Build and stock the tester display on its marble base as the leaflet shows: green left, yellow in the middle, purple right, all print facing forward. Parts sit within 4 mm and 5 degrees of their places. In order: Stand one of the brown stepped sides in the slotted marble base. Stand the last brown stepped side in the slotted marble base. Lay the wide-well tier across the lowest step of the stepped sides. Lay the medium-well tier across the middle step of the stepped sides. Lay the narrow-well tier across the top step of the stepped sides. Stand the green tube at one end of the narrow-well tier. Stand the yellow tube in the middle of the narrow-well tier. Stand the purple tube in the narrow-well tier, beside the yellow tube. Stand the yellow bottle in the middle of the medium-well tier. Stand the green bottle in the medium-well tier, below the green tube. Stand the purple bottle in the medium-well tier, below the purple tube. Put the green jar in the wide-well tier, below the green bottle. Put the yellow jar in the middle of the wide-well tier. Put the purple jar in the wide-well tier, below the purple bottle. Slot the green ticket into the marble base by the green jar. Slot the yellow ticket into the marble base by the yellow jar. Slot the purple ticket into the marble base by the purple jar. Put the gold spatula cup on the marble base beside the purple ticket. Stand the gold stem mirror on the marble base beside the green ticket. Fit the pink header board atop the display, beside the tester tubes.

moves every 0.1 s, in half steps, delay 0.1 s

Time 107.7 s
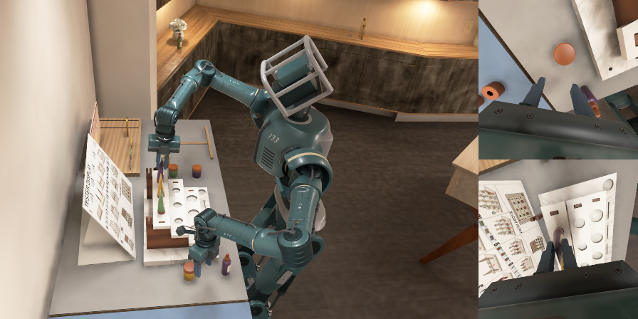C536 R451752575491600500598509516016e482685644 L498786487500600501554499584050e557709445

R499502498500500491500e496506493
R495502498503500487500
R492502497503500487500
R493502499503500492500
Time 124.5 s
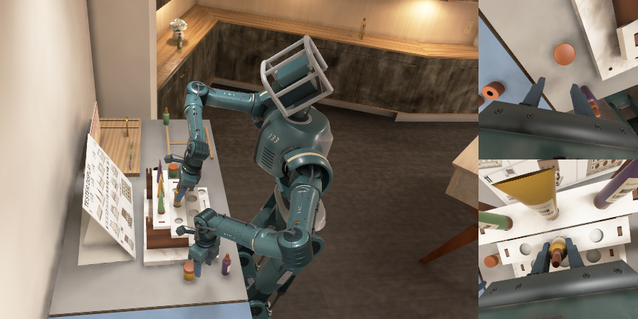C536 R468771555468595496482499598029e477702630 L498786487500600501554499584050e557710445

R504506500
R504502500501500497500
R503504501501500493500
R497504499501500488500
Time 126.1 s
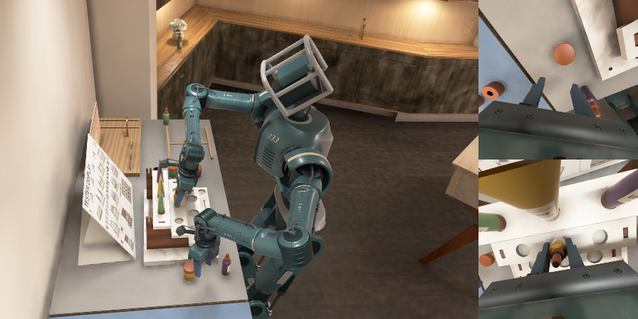C536 R468774555475597496481499598034e477704630 L498786487500600501554499584050e557710445

hold
hold
hold
R500470500 L488476490
R500442500 L474448480
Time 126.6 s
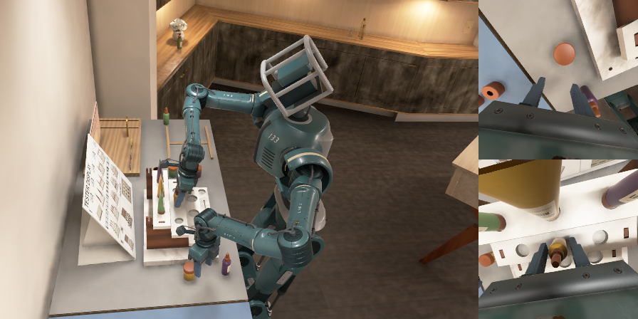C536 R468774555475597496481499598042e477704630 L498786487501600501554499584050e557710445

R500436500 L462426470
R501448502 L459418467
R496448506 L462426470
R494448519500496500508 L473444478e488476506
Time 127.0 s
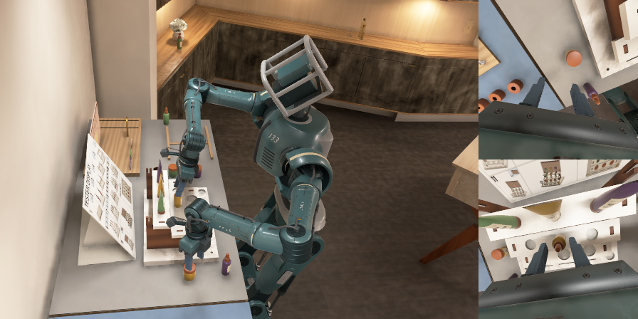C536 R468761555475597496481499598042e478699631 L490770481500600501554499584050e556706445

R491460549501484497500e507478557 L486472489e490484503
R486474579503472496500e508486588 L494490496
R482490597503466496500e514500607
R483504603502466495500e521514613
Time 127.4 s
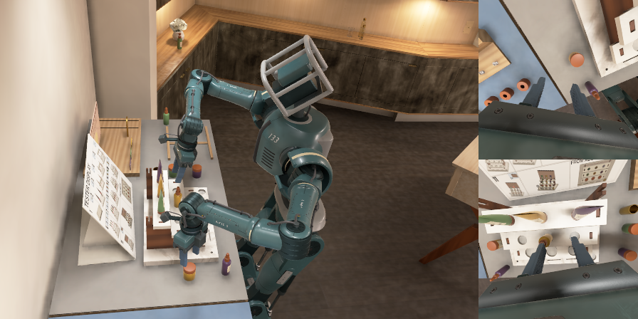C536 R465754568478597494467499594050e479694643 L487765479500600501554499584050e555703446

R481512604502466495500e528522609 L500500500
R481516604503466496500e535522601
R482518606504466496500e542520596
R481516604504466496500e546518587
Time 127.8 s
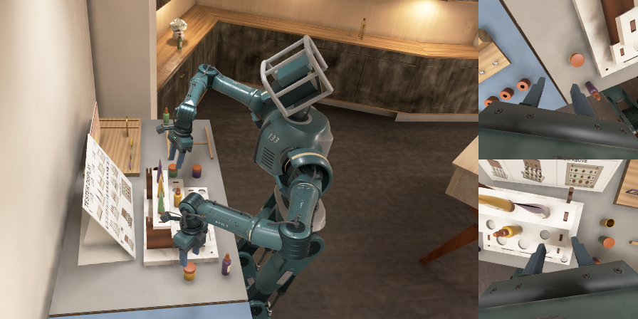C536 R462756590484598490444499583050e485698666 L487765479500600501554499584050e555704446

R481516604504466496500e549520578
R481518604504466496500e552518572
R480518607505466497500
R479518605505464497500
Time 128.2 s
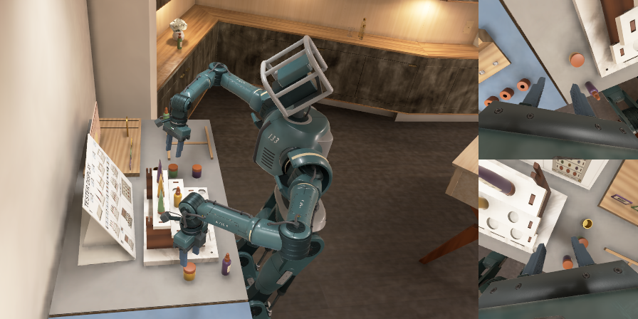C536 R457761615491599489423500564050e498704687 L487765479500600501554499584050e555704446

R481516604505466497500
R480516607505466497500
R480516607506466499500e546506537
R482518606506466499500
